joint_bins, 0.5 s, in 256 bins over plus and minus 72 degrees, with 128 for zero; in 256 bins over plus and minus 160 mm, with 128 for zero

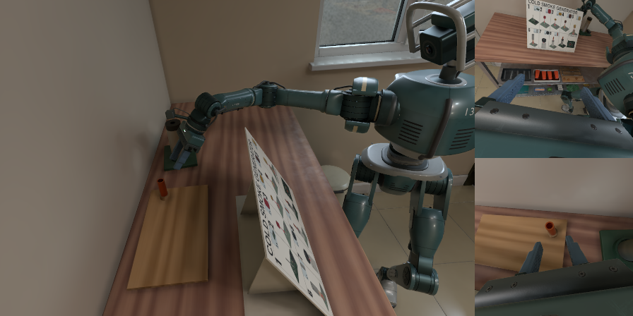R joints 105 96 -91 81 -113 71 30, 399 -731 137, 42 -44 -79, -71 -70 1, 46. L joints 70 68 -26 105 -46 88 -29, 381 234 314, 12 -84 -52, -99 -16 4, 110. Torso joints 320. Base. Camera 971 -263 644, -74 -33 -58, -37 93 -5

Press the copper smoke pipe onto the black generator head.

123 122 123 118 132 118 126 107 128 128 128 128 128 128 128 255 128 128 128 128
